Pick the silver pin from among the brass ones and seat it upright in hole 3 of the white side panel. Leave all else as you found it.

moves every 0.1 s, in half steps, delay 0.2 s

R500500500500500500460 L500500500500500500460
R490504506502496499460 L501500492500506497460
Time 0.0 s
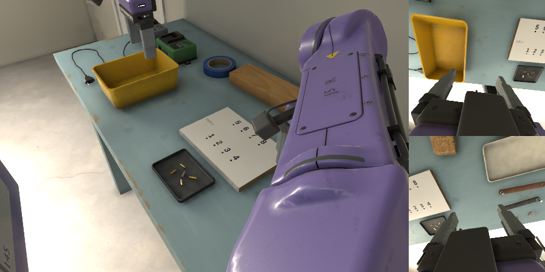C542 R535596326500600500549500413094e500539249 L457584426500600500549500413094e374537418

R474508519505490496460 L502502480501514492460
R446520541511478491500 L505506459500528482460
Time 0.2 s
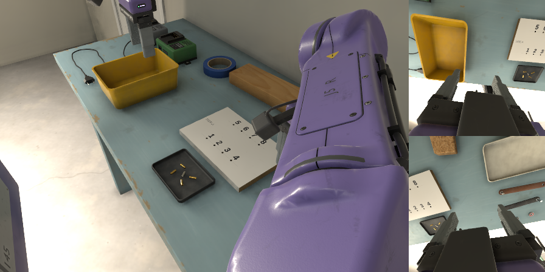C542 R535596326500600500549500413094e500539249 L457584426500600500549500413061e374537418

R416530561517466486500 L508510435499542472500
R390540581524456482460 L510514416499556464500
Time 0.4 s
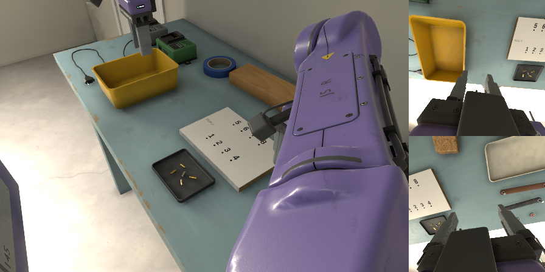C542 R533597328502600502553501415089e500539249 L457584424503600500545499411014e372539419

R375544591527450479460 L511514404500564460500
R368546594529448478461 L512514400501568457500
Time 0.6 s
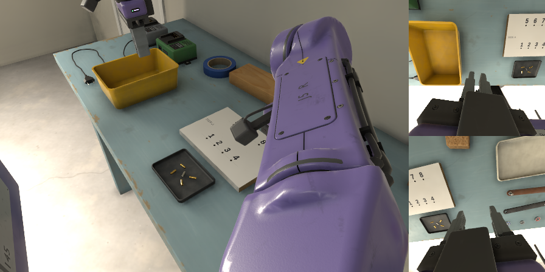C542 R528599332504600505559502419049e500540249 L458585420509600500536496407014e370540420

R365548597529446478500 L513514397499568456500
R362548597529446478500 L511514396499568456500
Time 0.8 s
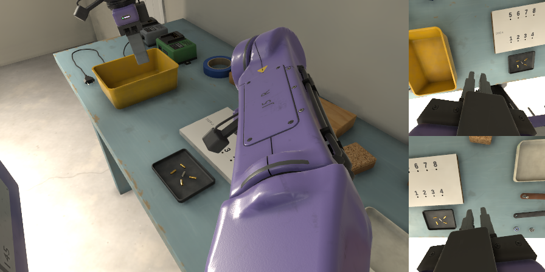C542 R518602339509599513569503427009e501541249 L458586413519598497520494402014e366544421

R360550598529444478500 L510514394498568457500
R366552593528446481500 L510512397499568459500
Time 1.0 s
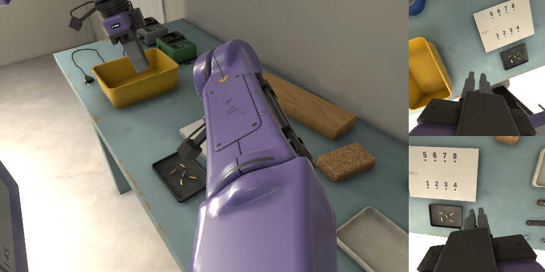C542 R506607348513596523580503440009e502542252 L460588404531595492497492400014e361551423

R375558585527450482500 L508512401498564460500
R400562567522460486500 L506510414499556464500
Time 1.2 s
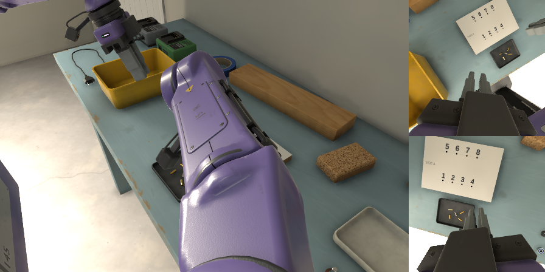C542 R499610353515595529586502449009e502542254 L460588398537592487484493402014e360553424

R431564546515472490500 L504508431498546470500
R461554525 L503504451499532480500
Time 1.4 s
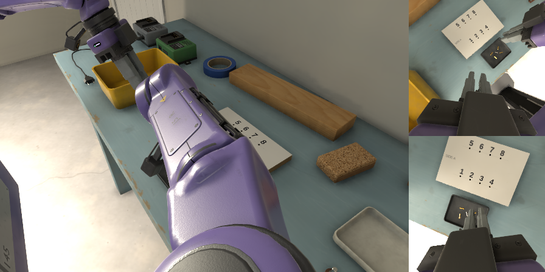C542 R489614360515592537592501461009e502544259 L461589391544588480467495406014e358556424

R483540511 L503502466500522487500
R494526505 L502500480
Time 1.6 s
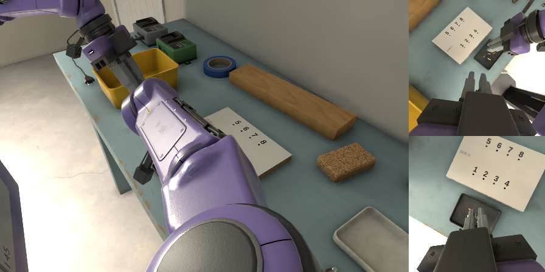C542 R483619364514590542595500469009e502546264 L461590384548584474454499411014e356560425

L501502489499506496500
hold
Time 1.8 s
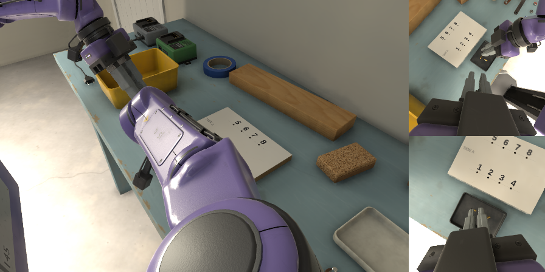C542 R483622364514589543595500470009e502547265 L461590383549583472450500413014e356560425

hold
L500500500
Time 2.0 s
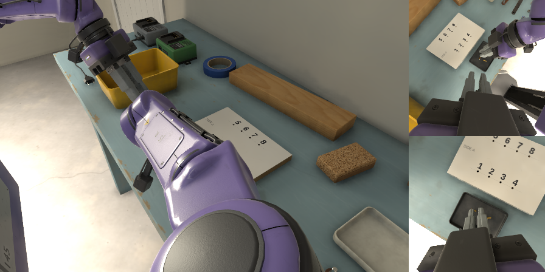C542 R483623364514589543595500470009e502547265 L461590382549582471449500414014e356560425

hold
hold
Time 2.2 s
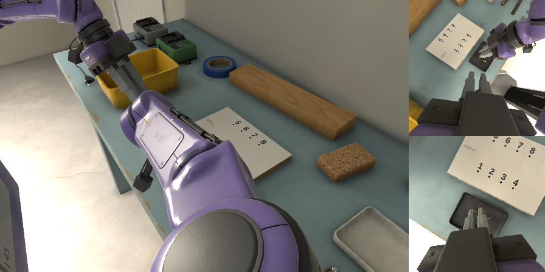C542 R483623364514589543595500470009e502547266 L461590382550582471449500414014e356560425

R503508500500504500500
R503518500500508500500
R503524500
R503524500
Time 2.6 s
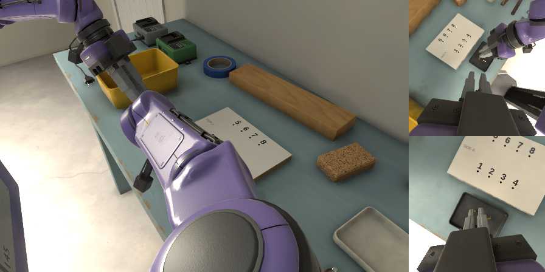C542 R483623364514589543595500469009e502547266 L461590382550582471449500414014e356560425

R501520502
R500514500
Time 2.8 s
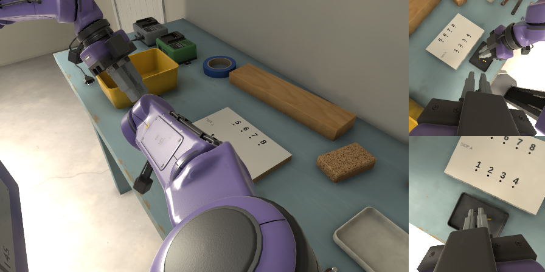C542 R483625364515589543594500467009e502548266 L461590382550582471449500414014e356560425

R500512500
hold
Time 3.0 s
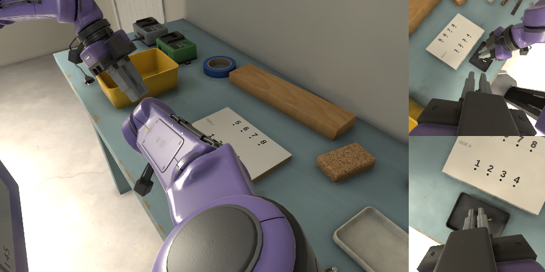C542 R483627365515589543594500466009e503549267 L461590382550582471449500414014e356560425

R500506500
hold
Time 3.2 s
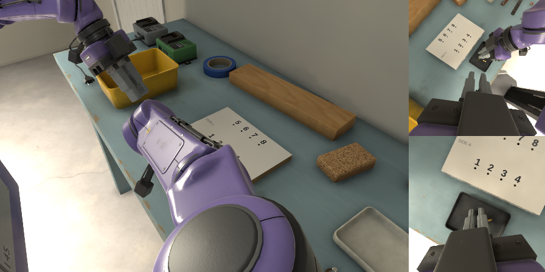C542 R483627365515589543594500466009e503549267 L461590382550582471449500414014e356560425

hold
R500502500
R500500500500500500491
hold
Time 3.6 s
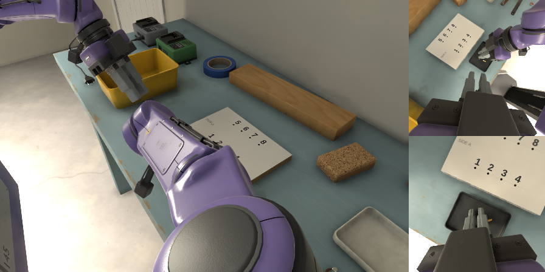C542 R483628365516589543594500466009e503549267 L461590382550582471449500414014e356560425

hold
hold
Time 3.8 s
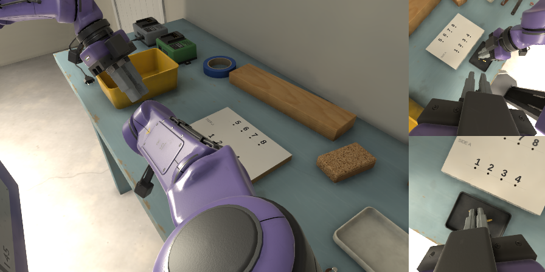C542 R483628365516589543594500466004e503549267 L461590382550582471449500414014e356560425

hold
hold
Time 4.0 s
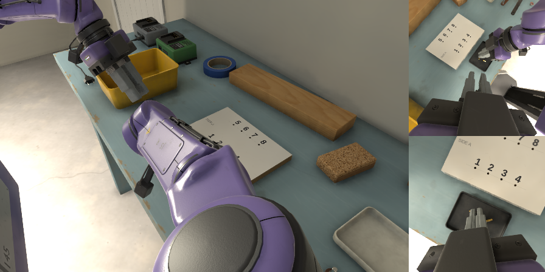C542 R483628365516589543594500466004e503549267 L461590382550582471449500414014e356560425

R500490500
R502478499500502503500
R503462500497508508500
R504452499493518516500
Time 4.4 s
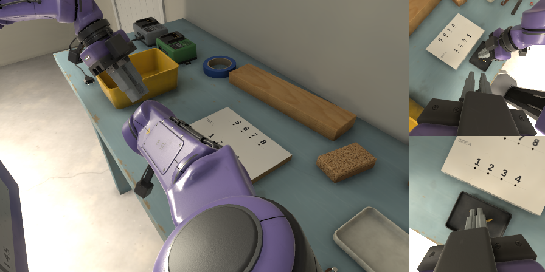C542 R483627365516589543594500466004e503549267 L461590382550582471449500414014e356560425

R507458499489532528500
R508470501487544540500
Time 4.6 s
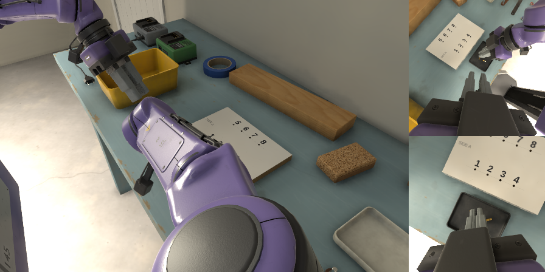C542 R483625365515589542594501465004e502548267 L461590382550582471449500414014e356560425

R510482499483552548500 L502500499
R510490499482556552500 L505500496
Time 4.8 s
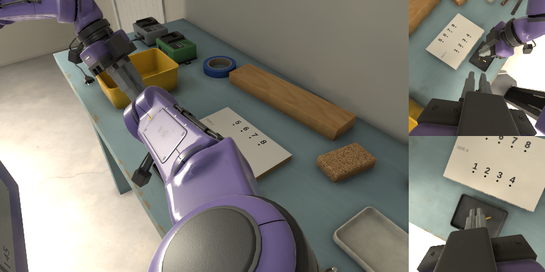C542 R484622364513591540591505460004e502547266 L461590382550582471449500414014e356560425

R509492498480558554500 L509500492
R509494498480558554500 L514500488
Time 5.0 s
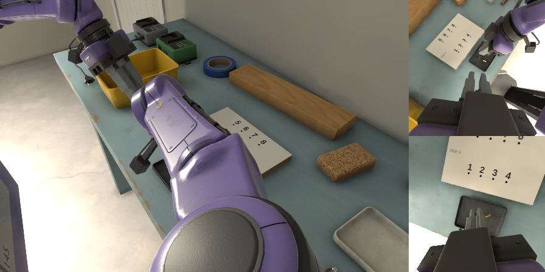C542 R485620364505594534582515445004e503549267 L461590382550582471449500414014e356560425

R507494496480558554500 L520500483
R507494496480558554500 L527502477e531478502
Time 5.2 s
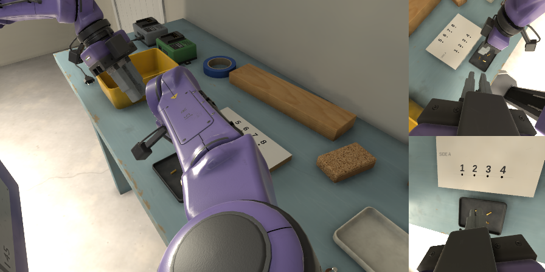C542 R485619364499596530573521435004e503550267 L462590382550582471449500414014e356560425

R506494495480558554500 L532502470
R506494495481558555500 L538502465
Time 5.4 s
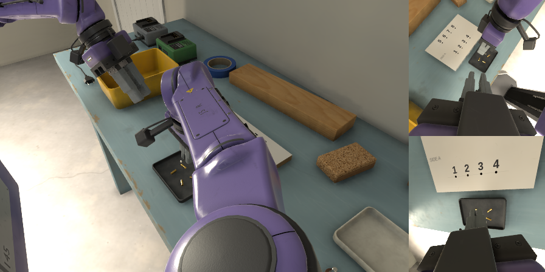C542 R486619364487596525556528422004e504554268 L463590380549582471449500414014e359557425

R503494495483558554500 L544502460
R502492493483558554500 L550502454499500498500
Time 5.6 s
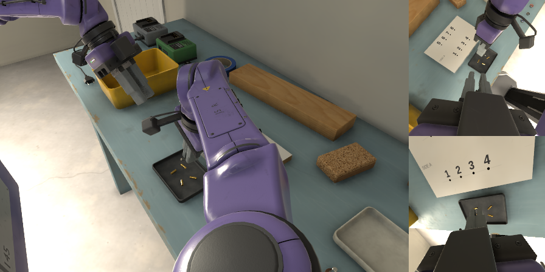C542 R486618364477595523539530413004e505556268 L466590378549582471449500414014e362555425

R500492494480558554500 L557504449
R500492494480558554500 L560508447
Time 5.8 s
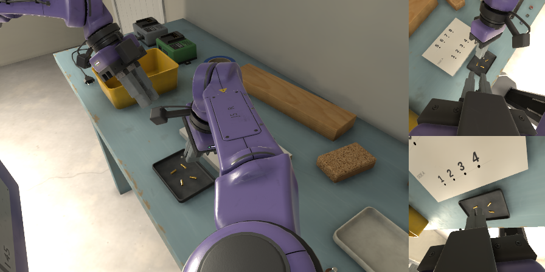C542 R487618363468592522521530407004e506559267 L469591375549582471449500414014e366552425

R499492496480558554500 L559520449
R498492494480558554500 L555532453
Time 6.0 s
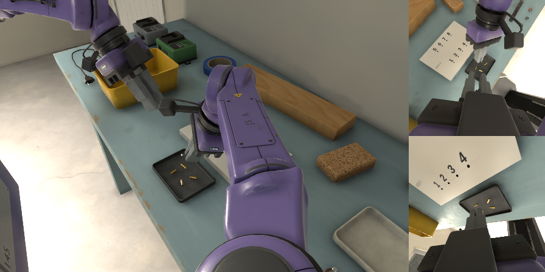C542 R487617363461589523507528404004e506561266 L472591372549582471449500414014e369550424

R498492494482556552500 L545548464
R496492495483552548500 L535558473e548498498
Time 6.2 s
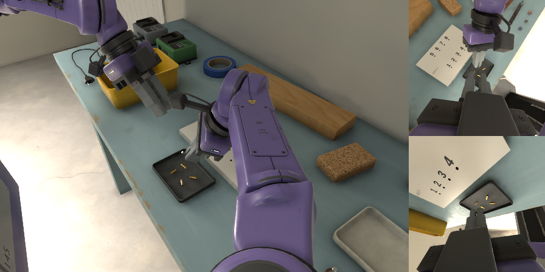C542 R487617363452584525490523403004e507563265 L477592369549582471449500414014e375546423

R497492497487544540500 L524556482500500497500e538508502
R497494500489534530500 L517550489
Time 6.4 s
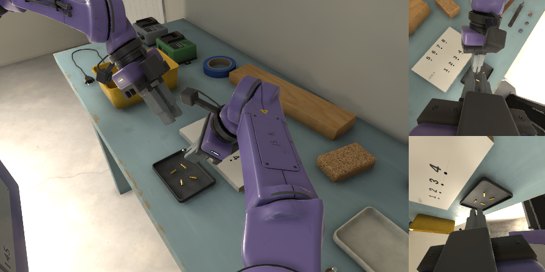C542 R487616362444577530469513406004e509568262 L481596365549582471449500414014e382544422

R499496498491522521500 L509536492
R499496498495514512500 L505522496
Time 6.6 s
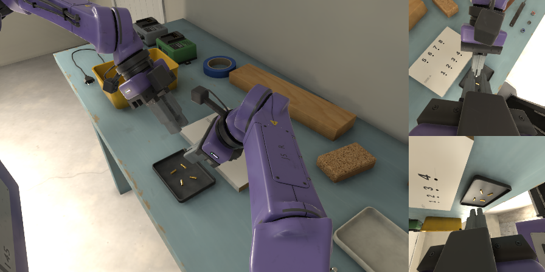C542 R486616362440573533459508409004e509569261 L483599364550582471449500414014e383544422

hold
L500504500
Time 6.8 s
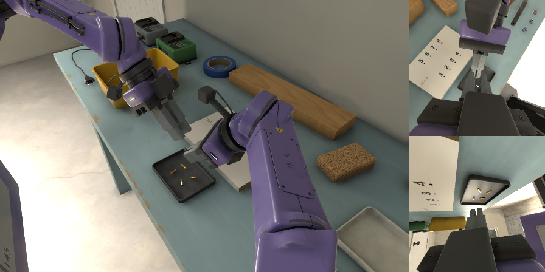C542 R486615362438569536451502413004e509570259 L484603363550581471449500414014e386545422

L500502500
hold
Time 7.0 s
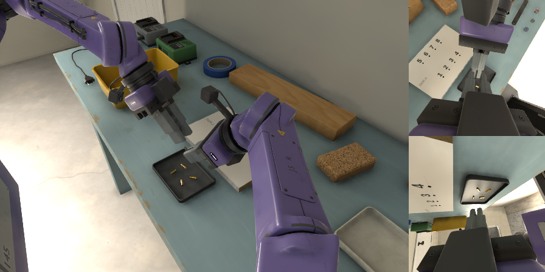C542 R486615362437569537449500414004e509570258 L484604363550581471449500414014e386545422

hold
hold
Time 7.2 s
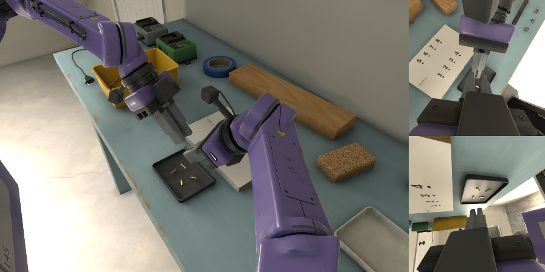C542 R486615362437568537449500414004e509570258 L484604363550581471449500414014e386545422

hold
L503512497501500504500
L507522496502500506500
L509530495
R500500500 L509528495
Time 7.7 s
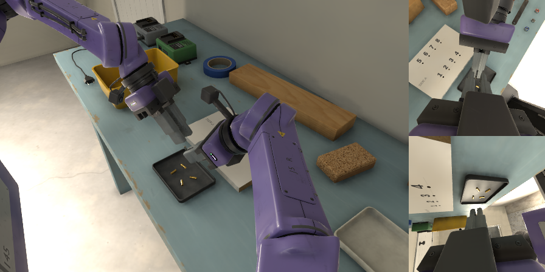C542 R486615362437569537449500414004e509570258 L484604363550582471449500414014e387545422

L505522496501500502500
L503514497
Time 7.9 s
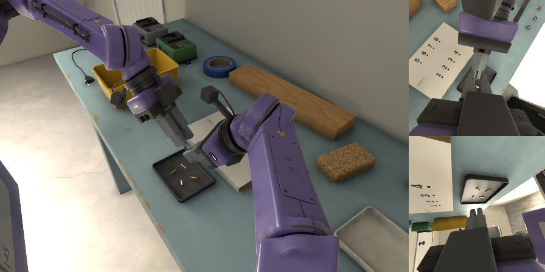C542 R486615362437569537449500414004e509570258 L485607362548583471449500414014e389545421

hold
hold
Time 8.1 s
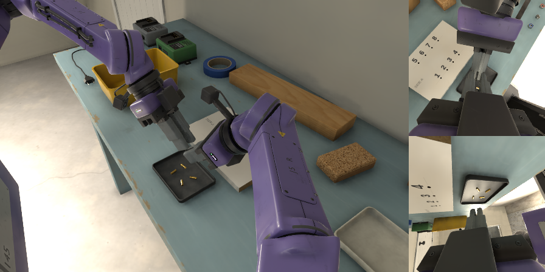C542 R486615362437569537449500414004e509570258 L486609362548583471449500414014e390544421

hold
L500500500500500500486
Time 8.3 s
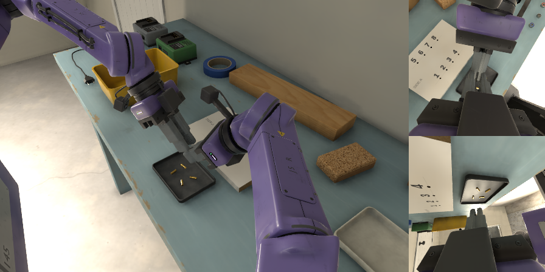C542 R486615362437569537449500414004e509570258 L486609362548583472449500414014e390544421

hold
hold
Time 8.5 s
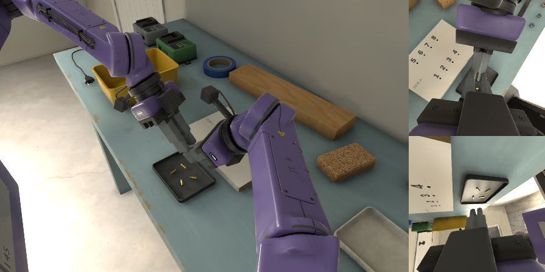C542 R486615362437569537449500414004e509570258 L486609362548583472449500414014e390544421

hold
hold
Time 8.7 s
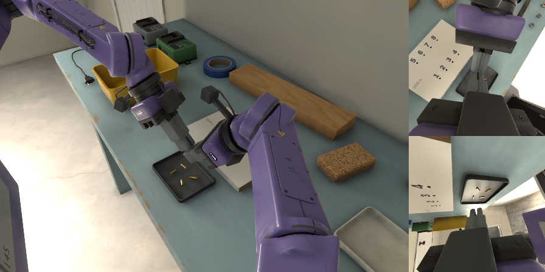C542 R486615362437569537449500414004e509570258 L486609362548583471449500414004e390544421

hold
R500500500500500500510
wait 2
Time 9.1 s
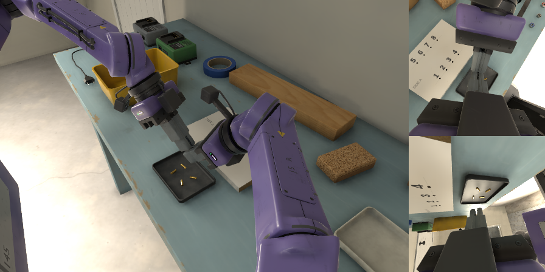C542 R486615362437569537449500414006e509570258 L486609362548583471449500414004e390544421

hold
hold
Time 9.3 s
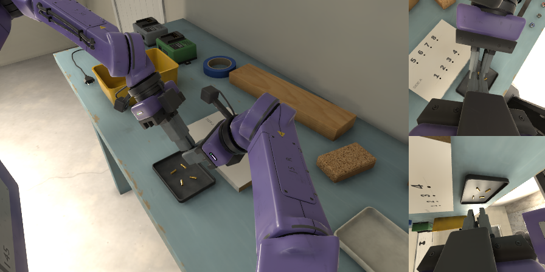C542 R486615362437569537449500414014e509570258 L486609362548583472449500414004e390544421

hold
R506506492500500500506 L500492503501500502500
R517510480 L504486507503500503500
R529502451 L527492519508500512500
R539486425 L554504533513500521500
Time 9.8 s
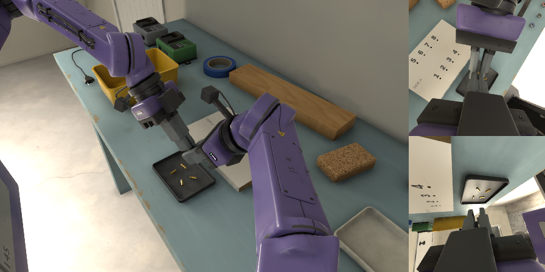C542 R487615361437569537449500414020e510571258 L486609362548583472449500414004e390544421

R545470404 L579520543516500528500e598492464
R542464398 L591532546519500531500e614500455
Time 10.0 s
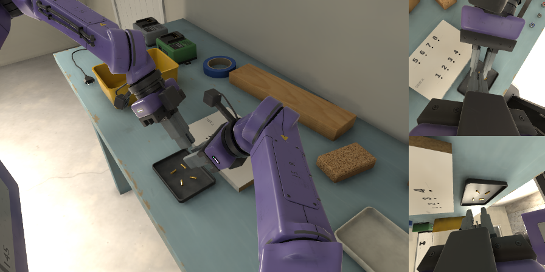C542 R488616358437569537449500414020e510571254 L487608364546585473449500414004e393543420

R534468416 L590540544519500531500e616510451
R522476439 L582546541518500527500
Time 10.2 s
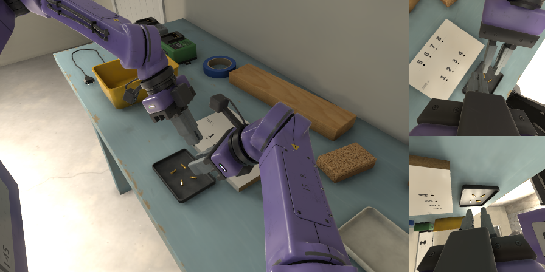C542 R492614351438569537449500414020e510569246 L493609367539589477449500414004e401543417

R513486466 L557548530514498520500
L535548520
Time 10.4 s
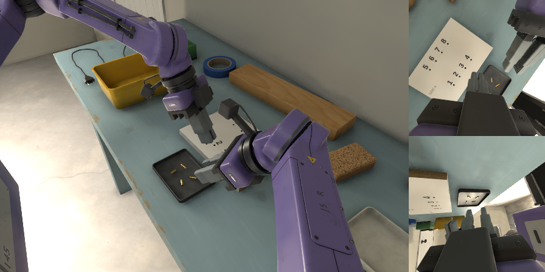C542 R495611344438569538449500414020e509569241 L500612370531593481449500414004e410544413

L516538510
L505526503501500502500
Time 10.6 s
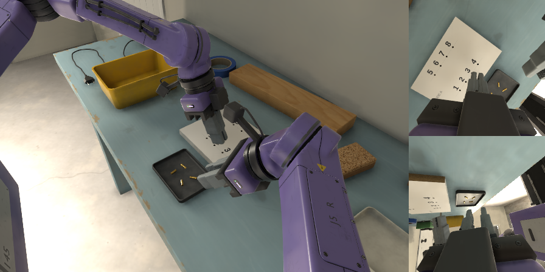C542 R496610342438569537449500414020e509568240 L505616372526595484449500414004e415545410

L501514502
hold
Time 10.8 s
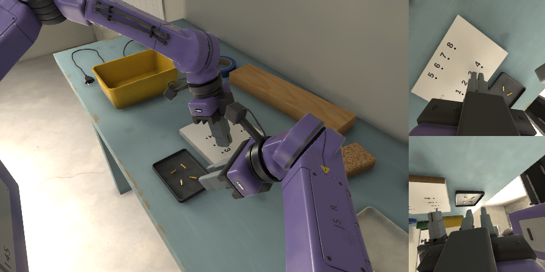C542 R496610341437569537449500414020e509568240 L506619373525596486449500414004e416546410

hold
hold
